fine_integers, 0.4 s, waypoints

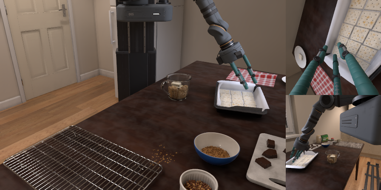R 422 523 817, 24 51 -82, 69 -69 -23, 43. Base. Camera 1437 -17 1216, -91 4 -40, 4 100 0
42245,52300,81744,-24919,-9305,-5905,4276,0,0,0

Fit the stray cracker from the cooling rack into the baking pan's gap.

41892,47957,89022,-24932,-9263,-5759,9555,51,-35,-4
